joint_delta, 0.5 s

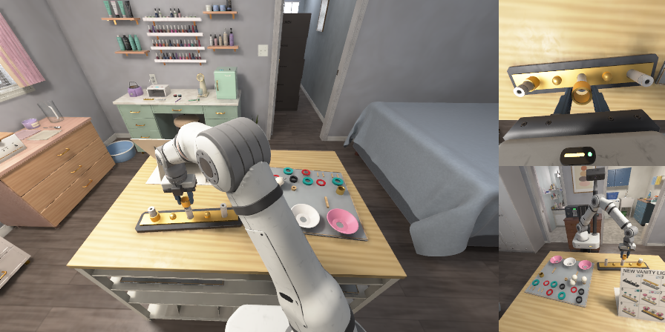R joints -45 36 88 0 57 40, 480 419 948, 0 0 -100, 10 -100 0, 35. Torso joints 471. Base. Camera 8 153 1514, 78 3 -63, 3 -100 0

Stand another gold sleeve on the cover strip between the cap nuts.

R498534530500437502495 B500500500
